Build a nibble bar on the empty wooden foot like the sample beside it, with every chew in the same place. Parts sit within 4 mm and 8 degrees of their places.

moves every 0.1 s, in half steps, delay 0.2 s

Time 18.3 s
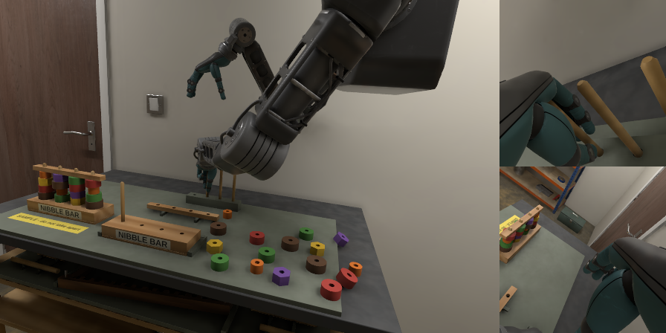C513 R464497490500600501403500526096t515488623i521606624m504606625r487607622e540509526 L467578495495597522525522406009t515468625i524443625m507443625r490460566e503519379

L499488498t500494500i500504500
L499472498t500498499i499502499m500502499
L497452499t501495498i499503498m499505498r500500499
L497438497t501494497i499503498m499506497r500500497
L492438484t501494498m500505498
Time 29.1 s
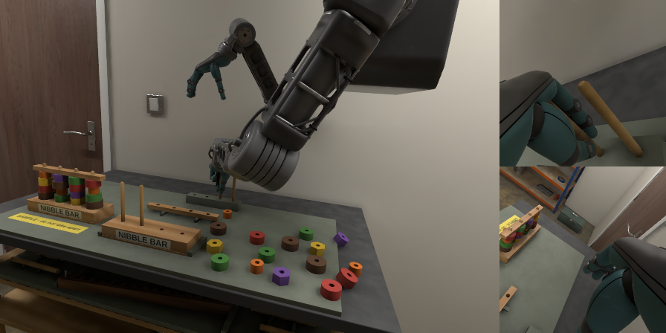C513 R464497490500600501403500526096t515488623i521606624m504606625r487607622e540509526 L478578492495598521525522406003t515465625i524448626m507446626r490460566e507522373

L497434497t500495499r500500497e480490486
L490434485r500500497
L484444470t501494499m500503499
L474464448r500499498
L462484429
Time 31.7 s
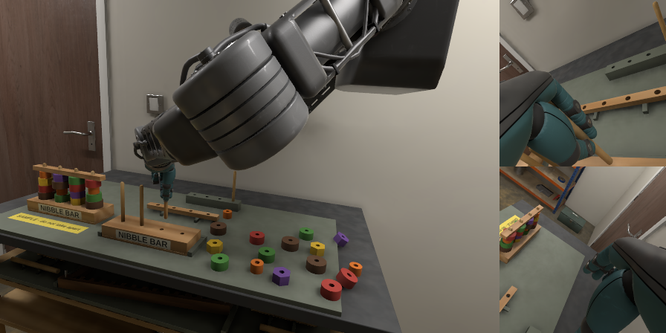C513 R464497490500600500403500526096t515488623i521606624m504606625r487607622e540509526 L448563428495598520526521406001t515463624i524448626m506446625r490458559e498499320

L499520496
L499520498
L500518500
L501520502503500501500
L502522499
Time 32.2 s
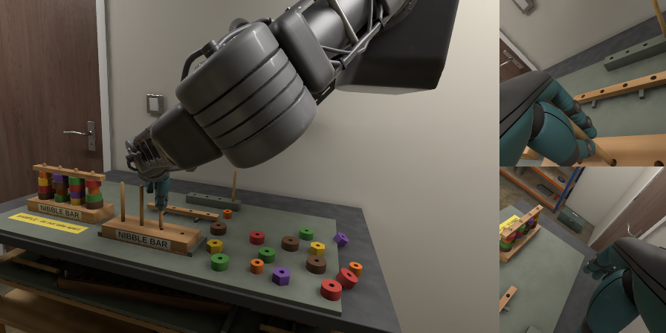C513 R464497490500600501403500526096t515488623i521606624m504606625r487607622e540509526 L446568423495598520526521406001t515463624i524448626m506446625r490458559e499498318

L506526498
L507534497t499495498m500503498
L509540495t500493498i499505498r500500499
L509540495t501492498r500500498
hold
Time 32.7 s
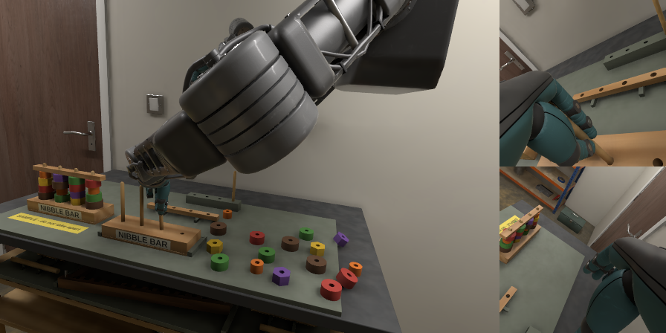C513 R464497490500600501403499526096t515488623i521606624m504606625r487607622e540509526 L446571424493597522526523406001t515463624i524448626m506447625r490458559e499500319

L509530495
Lr500499499
L511530494
L511538494
L512546493
L514550492
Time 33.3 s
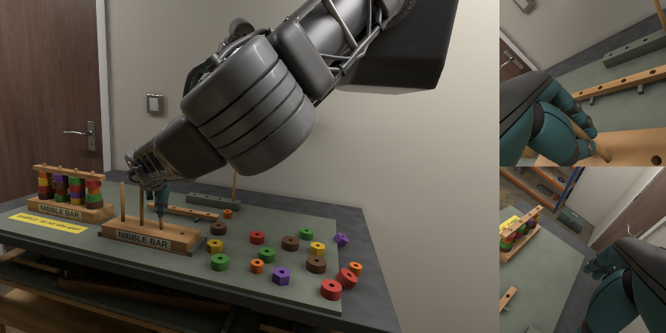C513 R464497490500600501403499526096t515488623i521606624m504606625r487607622e540509526 L446572424494597522526523406001t516463624i524449626m506447624r490457556e499500320

L512548491
L512542491
hold
hold
hold
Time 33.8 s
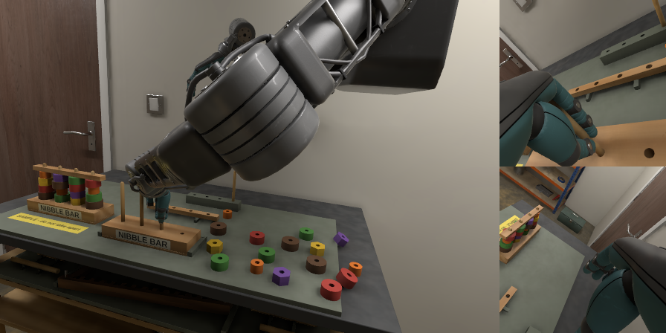C513 R464497490500600501403499526096t515488623i521606624m504606625r487607622e540509526 L446577423493597523526524406000t516462624i525447626m506447624r490457556e500502321

L511530496t500495498i498505498
L511534496t500498500i499502500m500501500
L511536496t500501500i500499500m500499500
L511536496495502498500t500503500i500497500m500496500
Lt500504500i500494500m500494500
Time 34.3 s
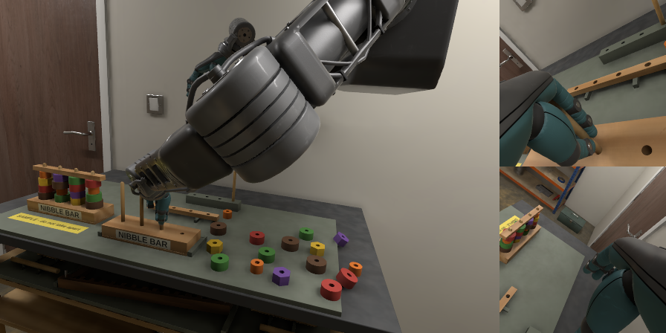C513 R464497490500600500403499526096t515488623i521606624m504606625r487607622e540509526 L446578423493597523526524406001t516463624i525447626m506447624r490457556e501502321

Lt500514500i499483497m500484500r500502504
Lt500514500i499486495m500483500r500503506
L512538493t499507500i499481495m500486500r500503507
L514544492t499500500i498486496m500492500r500501505
L514546492i498491499r500500504
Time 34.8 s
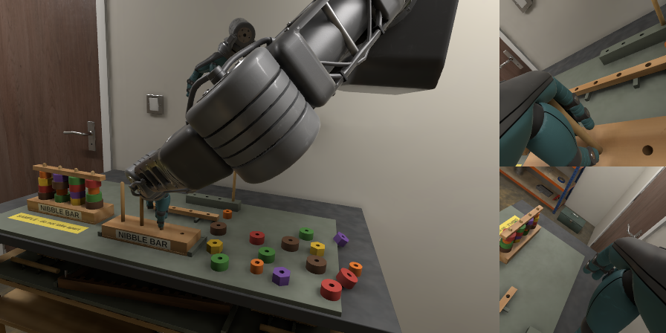C513 R464497490500600500403499526096t515488623i521606624m504606625r487607622e540509526 L446578423493597524525525407028t516475624i524433625m506431624r490459560e501502321

Li499498500m499500501
Li499503502m499502501
Li500505502m500503501
Li500507502m500504500
L514540492i500507501m500504500
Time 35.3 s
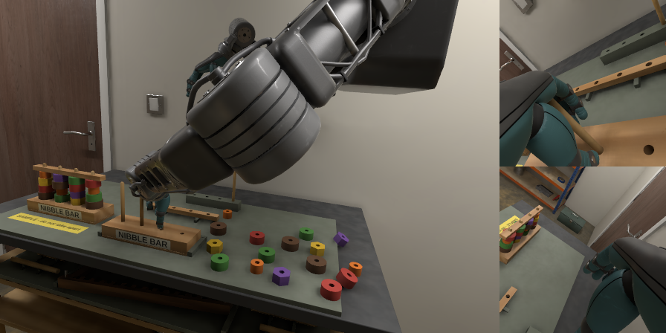C513 R464497490499600500403499526096t515488623i521606624m504606625r487607622e540509526 L446578424492597524525526407038t515476624i522420623m506425625r490460566e501503321

L509524496497500497500i500506501m500503500e496500506
L504498499499500498500i501505500m501503500
L501458502i501504500
L497418503500500500500
L494394502
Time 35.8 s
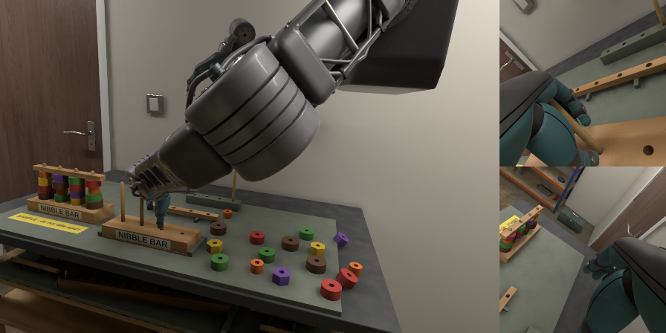C513 R464497490500600501403499526096t515488623i521606624m504606625r487607622e540509526 L446577423492597525525526407030t515475624i523430625m506430625r490460566e500502321

L502394506i500499500m500499500
L512398519
L526418540
L544454565
L558484585499500498500
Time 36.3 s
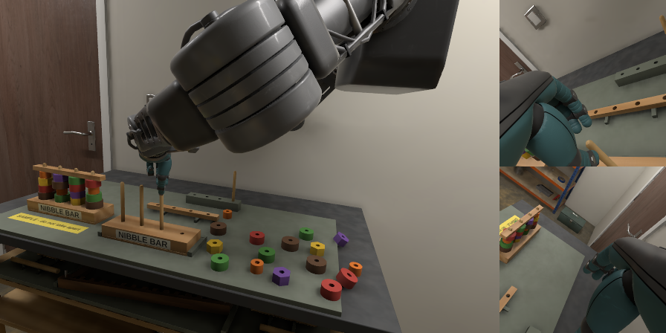C513 R464496490500600500403500526096t515488623i521606624m504606625r487607622e540509526 L447553425492597525525526407029t515475624i523431625m507431625r490460566e498493315

L562502592
L561506593497500499500
L561510593
L561508593
L562508590
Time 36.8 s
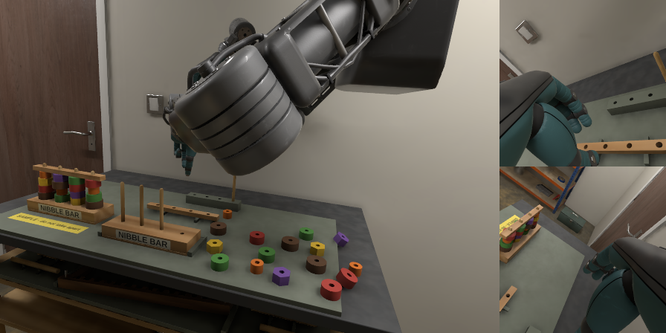C513 R464497490500600501403500526096t515488623i521606624m504606625r487607622e540509526 L460547446493597523526524406029t515475624i523431625m507430625r490460566e497503326

L562508590499502498500
L561508593
L558506591498500501500
L558508587e515526584
L552506576
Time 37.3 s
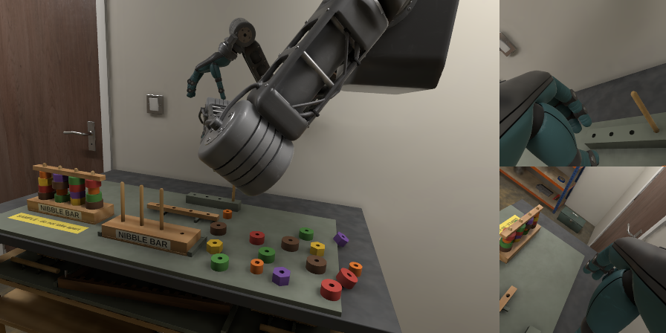C513 R464497490500600501403500526096t515488623i521606624m504606625r487607622e540509526 L476549470494597523525523406029t515475624i523431625m507430625r490460566e499515348

L540504560500500500500
L527504539499500498500
L513502517
hold
L500500500
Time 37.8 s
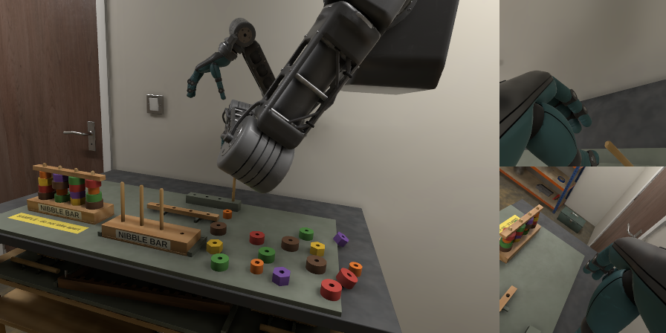C513 R464497490500600501403500526096t515488623i521606624m504606625r487607622e540509526 L488551488494598521526522406029t515475624i523431625m507430625r490460566e503520365

hold
L501508502
L507522502
L512546504t500495500i500504500m500505500
L511572502
L507590502i500504500m500505500
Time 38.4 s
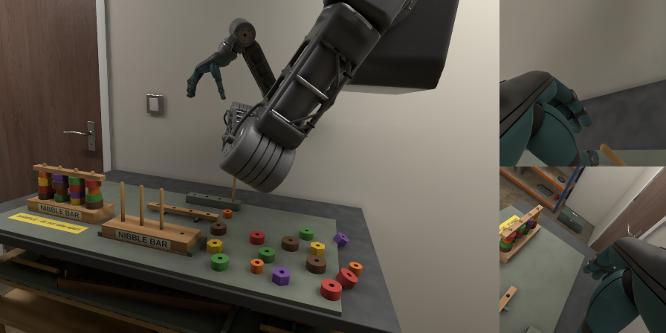C513 R464497490500600501403500526096t515488623i521606624m504606625r487607622e540509526 L489553489495598521526522406029t515475624i523431625m507430625r490460566e504521366

L502592499i500501500m499502500
L500578500t501494499i500502500m499503499r500500498
L500556500t500496500i500504500m500505500r500500501
L501534502t500497500r500500501
Lt499498500i500504500m500504500
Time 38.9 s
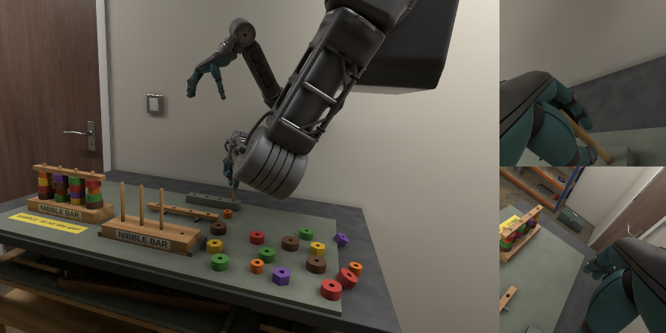C513 R464497490500600501403500526096t515488623i521606624m504606625r487607622e540509526 L490574489495598521526522406018t515469624i523436625m506436625r490460565e510523367

Lt500497500i500504500m500505500
L499502498t500497500i500504500m500505500
Lt500501500i500504500m500505500
L500500500i500505500m500505500
L500484500i500505500
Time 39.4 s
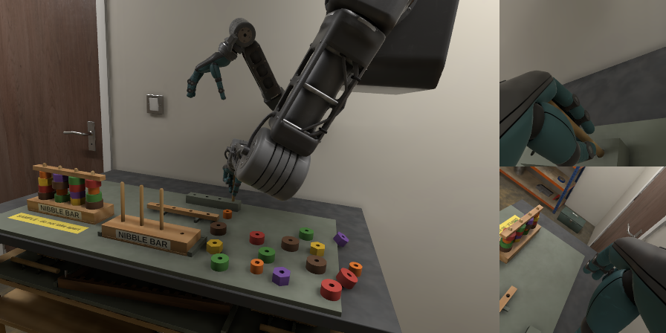C513 R464497490500600501403500526096t515488623i521606624m504606625r487607622e540509526 L490578489495598521526522406007t515465624i523442625m506444625r490460566e511524367

L500466500i500505500m500500499
L500446500t500496499i500501499m500502498r500500499
L499436498t501492498m500503498r500500497
L493434488t501495499m500502500
L484440474t500496499i499501499r500500497
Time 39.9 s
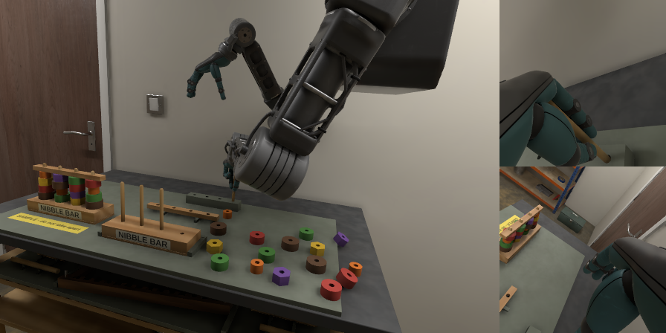C513 R464497490500600501403500526096t515488623i521606624m504606625r487607622e540509526 L490572489495598521526522406004t515467624i524448626m506448625r490460566e510523366

L475460450t500496499i499503499m499503499r500500497e472482449
L467482429t500495499
L458500411r500499498
L456506406i499503499r500499498
L454510402t500495499i499504499r500499498
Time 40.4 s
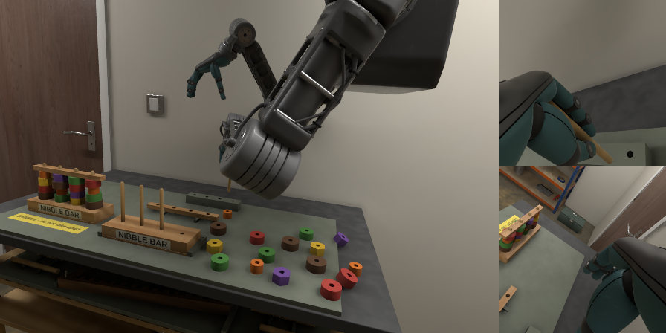C513 R464497490500600500403499526096t515488623i521606624m504606625r487607622e540509526 L486559479494598521526522406002t515465624i524446625m506450625r490460561e504520356

L454512402r500499498
L454512402
L454510402t500493498i499505499m500503499
L455510404r500500499
L457510409i499505498
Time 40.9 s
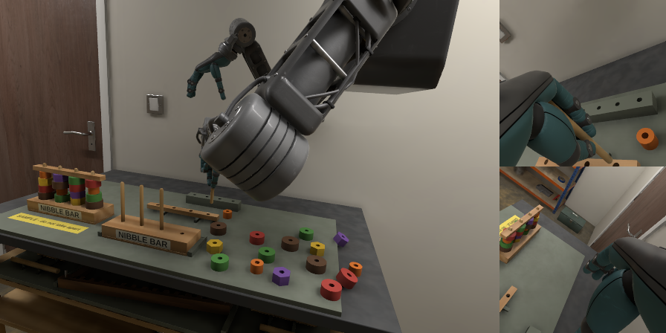C513 R464497490500600500403500526096t515488623i521606624m504606625r487607622e540509526 L474561454494597521525522406001t515464624i524446625m506450625r490458558e502511333

L464508428t500492498m500504499
L474506448r500499499
L488504473
L496502489m500503498
Li498506498
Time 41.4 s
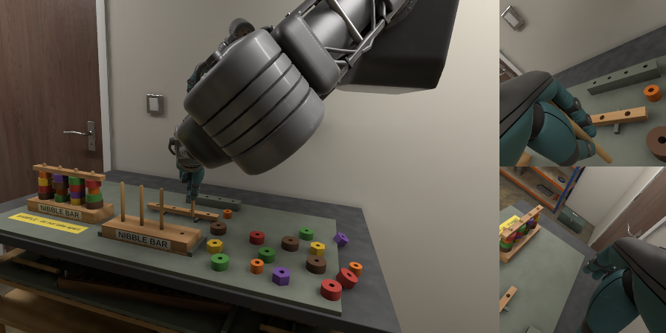C513 R464497490500600500403500526096t515488623i521606624m504606625r487607622e540509526 L464563433494597522525522406000t515464624i524447625m506451625r490458557e500499318

hold
L499500498
L494498479497500499500
L488498456495500498500
L483502444492500497500
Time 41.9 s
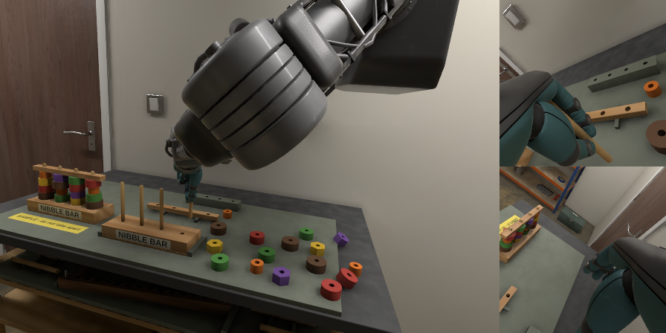C513 R464497490500600501403500526096t515488623i521606624m504606625r487607622e540509526 L464563432494598521525522406000t515463624i524447626m506452625r490457557e500498317

L487508449494500496500
L491514465497500497500
L495518481497500499500
L498520494
L502520499
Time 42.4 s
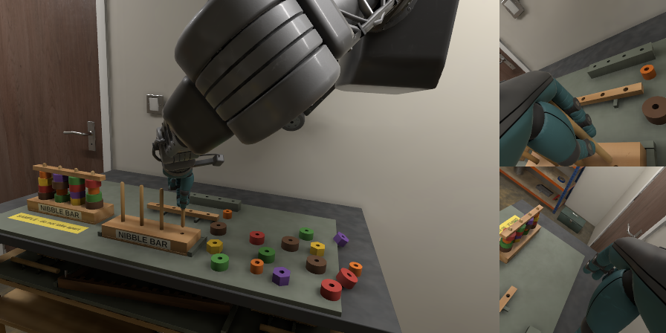C513 R464497490500600500403500526096t515488623i521606624m504606625r487607622e540509526 L461565420497598517526517405000t515463624i524447626m506452625r490457557e500491311

L502518499503500501500
L500514500505500502500
L502512499509500501500
L502514499511500502500
L503522497508500503500
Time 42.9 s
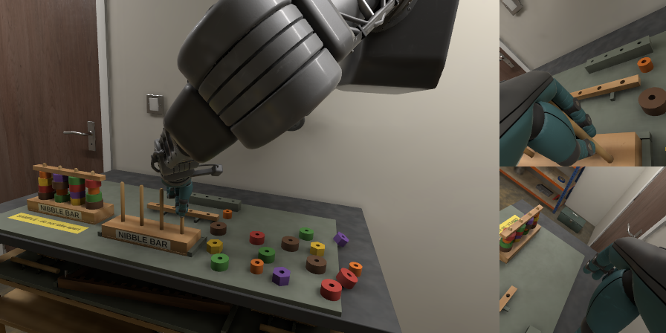C513 R464497490500600501403500526096t515488623i521606624m504606625r487607622e540509526 L461569419496598518526518405000t515463624i524447626m506452625r490457557e501492311

L505532496
L505540496t500492497i499505498m500500501r500500499
L505542496
L505532496
L506522498
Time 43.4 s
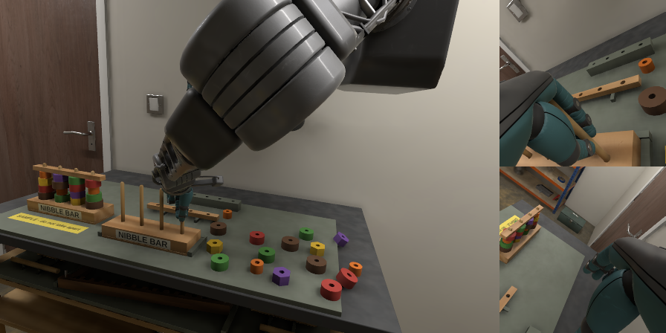C513 R464497490500600501403499526096t515488623i521606624m504606625r487607622e540509526 L461573419494597524525524406000t515463624i524447626m506452624r490457556e501493311

Li498507497m500501499
hold
L506516498
L506526498i499505498
L506534498
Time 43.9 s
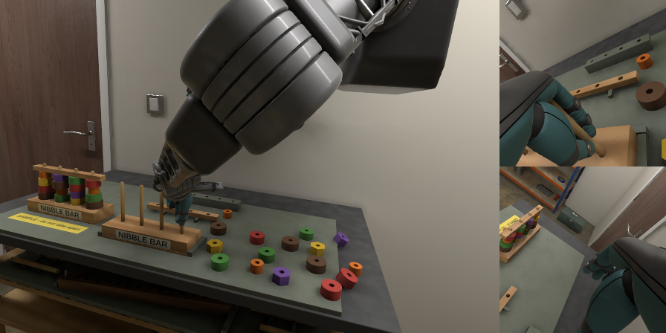C513 R464497490500600501403500526096t515488623i521606624m504606625r487607622e540509526 L461575419494597524525525406000t515463624i524447625m506452624r490457556e501493312

L506532498t501493498i498507498
Li498505499m500502499
hold
hold
L507526497t501495499i499504498m500500499r500500501
L507530497t501502500i500497499m500492501r500501504
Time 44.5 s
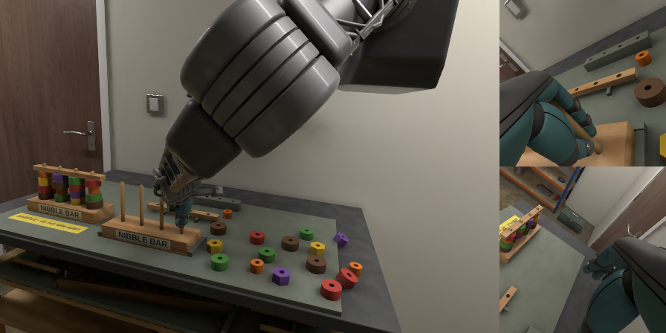C513 R464497490500600501403499526096t515488623i521606624m504606625r487607622e540509526 L461577419494597524525525407000t514462623i524446626m506453624r490457556e501494313

L509532496t501510501i500488500m501482502r500501505
Lt500513501i501485500m500480502r500503507
L509530495t500511501i500487500m500484501r500502507
Li499492499m500493500
Lt500502500i499495499m500498500
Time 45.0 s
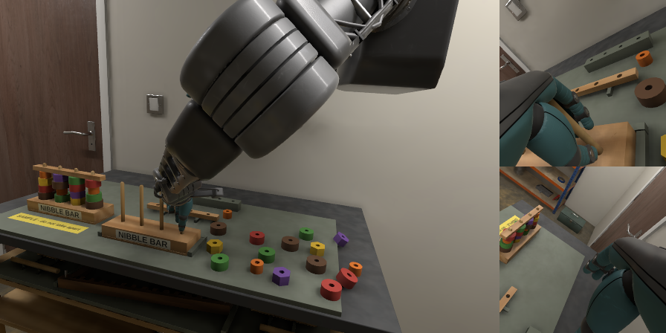C513 R464497490500600500403499526096t515488623i521606624m504606625r487607622e540509526 L461577420493597525525526407023t515472624i525433626m506434625r490460563e501494313

hold
L511536494i499499500
L512540491i499501501
Li500502501
L514540491i500503501
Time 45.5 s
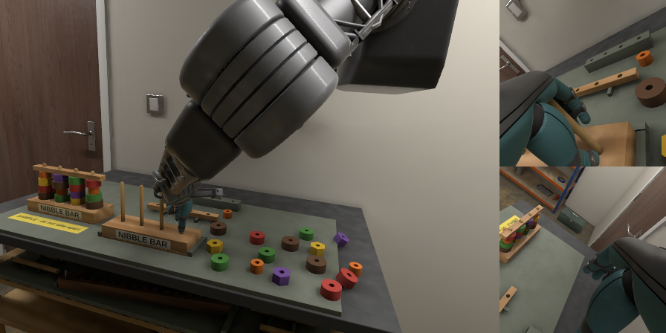C513 R464497490500600500403499526096t515488623i521606624m504606625r487607622e540509526 L460578420493596526525527407032t515476624i523427625m506430625r490460566e501494313

hold
Li500502500
L512538491
L507522495497500497500i501501499
L503498501500500500500i501501499
L501458502
L504418505t500506500i500494500m500494500
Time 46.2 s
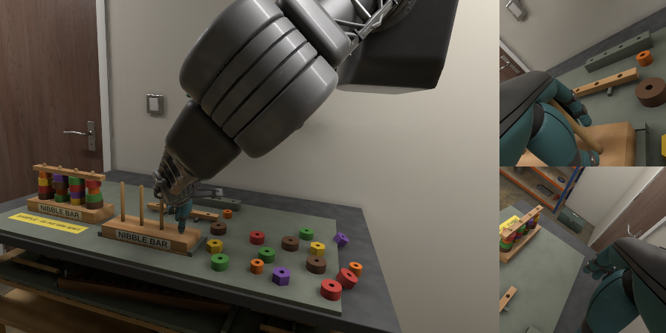C513 R464497490500600501403499526096t515488623i521606624m504606625r487607622e540509526 L460577419493596526525527407030t515476625i523431625m506430625r490460566e501494313

L530412506495500498500t500514500i500486501m500486500
L567440509490500495500m500488500
L595484513485500495500
L604516514483500496500
L611534516483500496500
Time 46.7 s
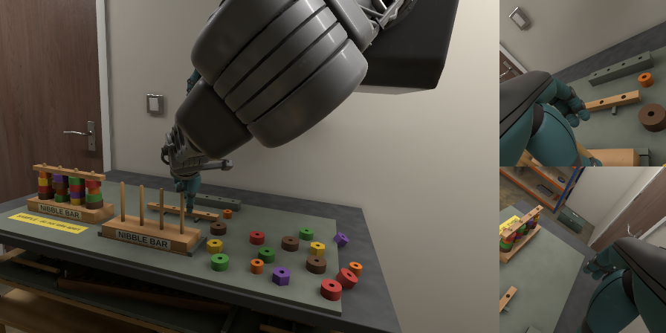C513 R464496490500600500403500526096t515488623i521606624m504606625r487607622e540509526 L467562421494597522525523406053t515487625i524419626m506419626r490460566e505491308

L610536514483500496500
L610536514483502496500
L609536517483502496500
L611536516483500496500
L611536516483500496500e547546529
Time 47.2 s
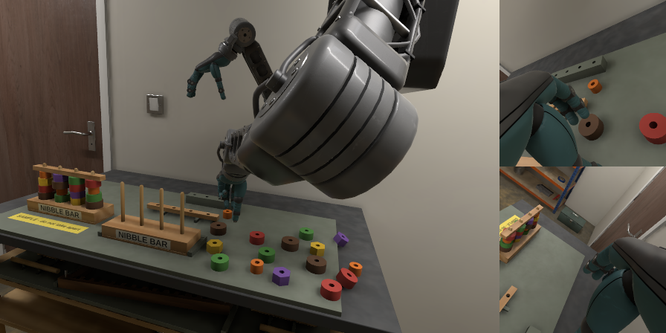C513 R464497490500600501403500526096t515488623i521606624m504606625r487607622e540509526 L496569424498600507526508404057t515490625i524417626m506417625r490460566e516502310

L607536513483500496500e546542532
L599534514483500496500
L583526511486500497500
L559518508490502497500
L531510503
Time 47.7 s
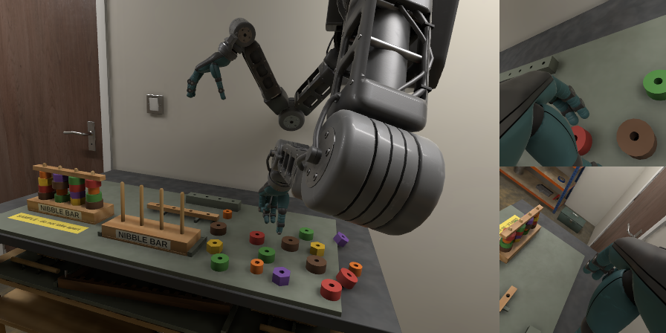C513 R464497490500600501403500526096t515488623i521606624m504606625r487607622e540509526 L524579427502600492526492404057t515490625i524417626m506417625r490460566e529514318

hold
L502502499500500500500
hold
hold
L504516499
L510532498t500495500i500504500m500505500
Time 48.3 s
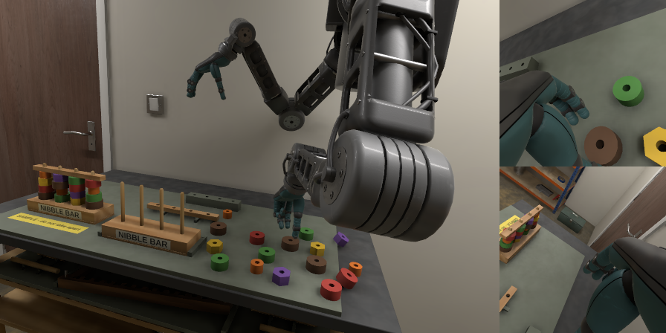C513 R464497490500600501403500526096t515488623i521606624m504606625r487607622e540509526 L532581428503599488525488404057t515490625i524417626m506417625r490460566e533517321

L510542498
L504538499t500495500i500505500m500505500
L500524500t500496500i500506500m500505500
Lt500496500i500506500m500505500
Lt500496500i500507500m500505500
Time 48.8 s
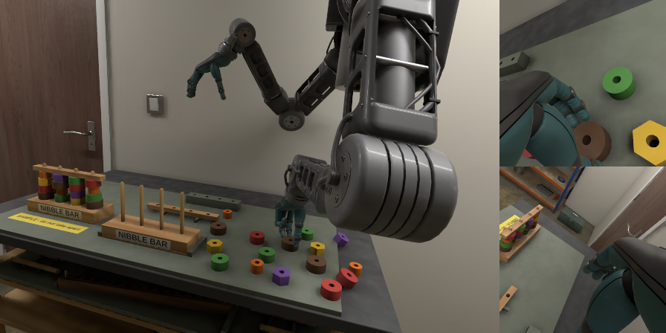C513 R464497490500600501403500526096t515488623i521606624m504606625r487607622e540509526 L533589427503599488525487404048t515485625i524421626m506422625r490460566e535518322

Li499503499m500502499
L497498499t501487498i499506498m500504498r500500498
L496480500t502479496i499509498m500508498r500500497
L488460502t502477495i499510498m500509498r500500497
L459446505t502477495i499512498m500511497r500500497
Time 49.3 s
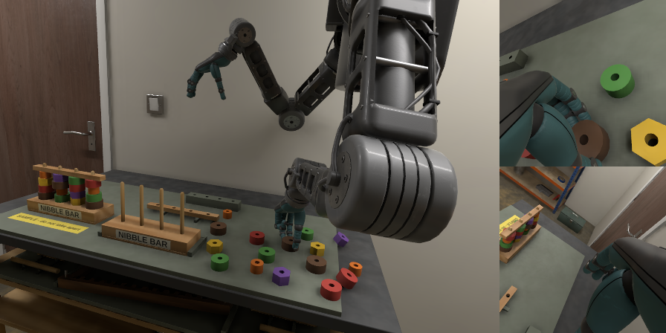C513 R464497490500600501403500526096t515488623i521606624m504606625r487607622e540509526 L533590428503599488525488404042t515484625i524426625m506426625r490460566e535518322

L427442504i498513498r500500497
L401446505r500500497
L396452507r500499497
L391456507e430482507
L391456507r500499497
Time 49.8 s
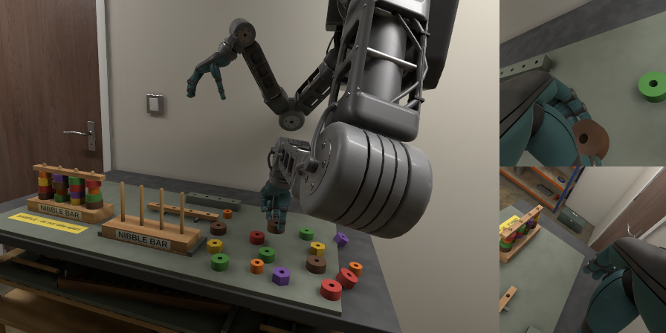C513 R464497490500600501403499526096t515488623i521606624m504606625r487607622e540509526 L520577428503599488525488404041t515482624i524426626m506426625r490460560e527516321

L391458505
L391458507
L391458507r500499499
L391456507
L391456507
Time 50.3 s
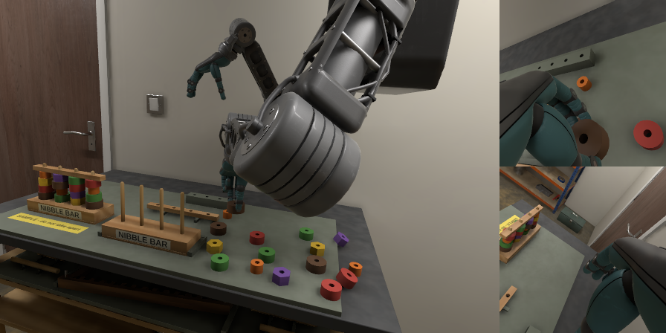C513 R464497490500600501403499526096t515488623i521606624m504606625r487607622e540509526 L492565430504599488525488404041t515482624i524426626m506426625r490459557e510511324

L391456507
L391458507
L390460507
L390462507
L387466506
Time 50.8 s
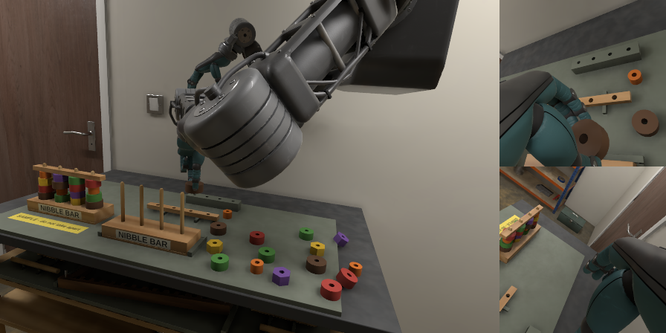C513 R464497490500600501403499526096t515488623i521606624m504606625r487607622e540509526 L463554432504599488525488404041t515482624i524426626m506426625r490458556e497506330

L387472506
L387474506
L388480508
L391486507
L414494505
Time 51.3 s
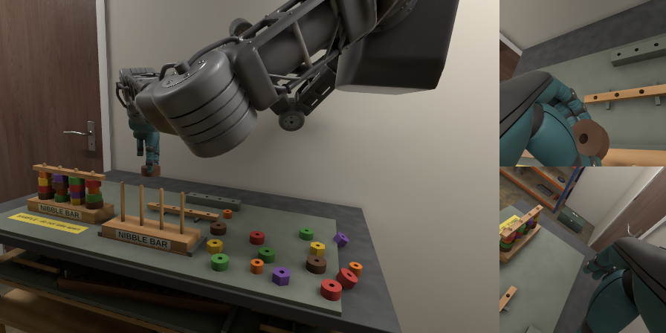C513 R464497490500600501403499526096t515488623i521606624m504606625r487607622e540509526 L434545433504599489525488404041t515482624i524426626m506426625r490458556e485500341

L439498502
L468502501
hold
hold
hold
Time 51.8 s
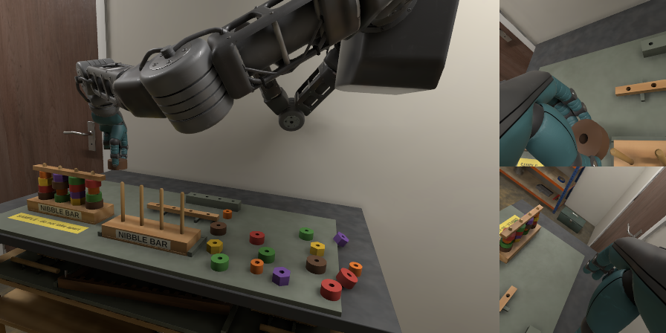C513 R464497490500600501403499526096t515488623i521606624m504606625r487607622e540509526 L414543434504599489525488404041t515482624i524426626m506426625r490458556e478495352

L511512494502498499500
L519524488
L523534487502500499500
L516534492502500499500
L509534495
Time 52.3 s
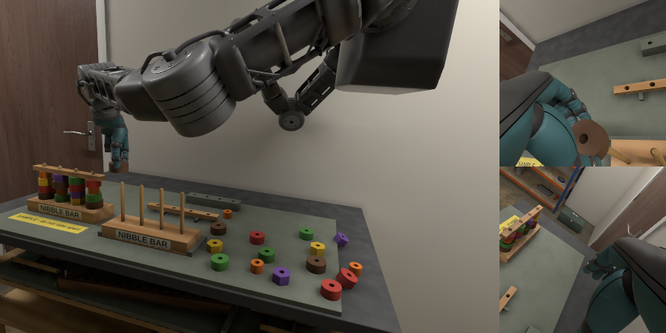C513 R464497490500600501403500526096t515488623i521606624m504606625r487607622e540509526 L416546433504599490526489404041t515482624i524426626m506426625r490458556e480497350

L501532497
L500534500
L500540500
L499564498
L499584498
